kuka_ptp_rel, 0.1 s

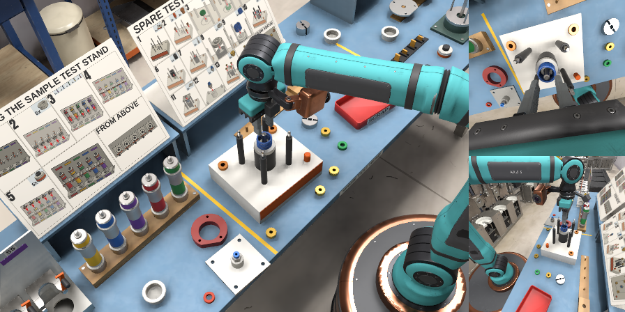R joints -8 -10 103 0 86 -153, 552 65 222, 0 0 -100, -33 -94 0, 29. Camera 134 782 1216, 35 -49 -80, -86 -50 -7

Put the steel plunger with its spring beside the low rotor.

PTP_REL {A1 -0.01, A2 0.01, A3 0.83, A4 0.00, A5 -0.83, A6 0.01}
